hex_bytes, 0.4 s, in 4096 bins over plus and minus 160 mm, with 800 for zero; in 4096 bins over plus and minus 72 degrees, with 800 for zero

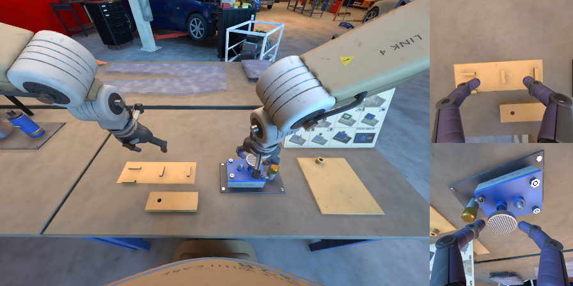R 131 389 274, 10 94 31, -93 -2 36, 55, tips 0 -35 146, 0 36 147. L -215 374 304, 0 95 31, 100 0 -2, 72, tips 0 45 146, 0 -44 147. Base. Head 0 48. Camera 517, 0 75 67, 100 0 0

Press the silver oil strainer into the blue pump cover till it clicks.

7E97ED7B88008008008528008008008007E78008008008008008008006F1800800800800800800800800800800800
